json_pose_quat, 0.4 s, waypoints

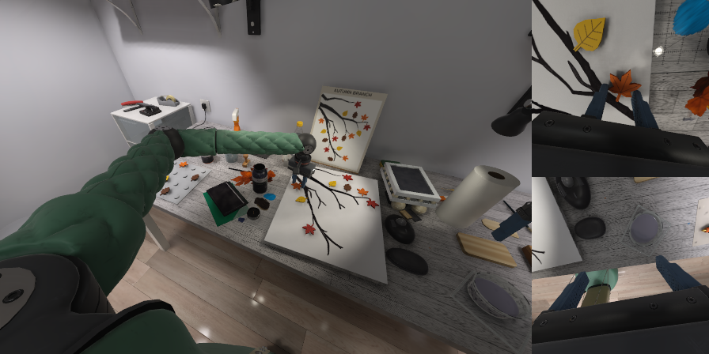R 523 -424 1040, 0 0 -100, 0 -100 0, 110. L 790 111 804, 0 0 -100, 31 95 0, 38. Base. Head 21 41. Camera 140 27 1397, 70 27 -66, 35 -93 -1
{"right": {"position": [0.523, -0.424, 1.040], "rotation": [0.001, 1.000, -0.002, 0.000], "gripper": 0.110}, "left": {"position": [0.790, 0.111, 0.804], "rotation": [0.002, -0.155, -0.988, -0.001], "gripper": 0.038}, "base": [0.000, 0.000, 0.000], "head": [0.363, 0.710]}

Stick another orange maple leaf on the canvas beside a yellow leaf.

{"left": {"position": [0.790, 0.111, 0.793], "rotation": [0.002, -0.148, -0.989, -0.002], "gripper": 0.029}}
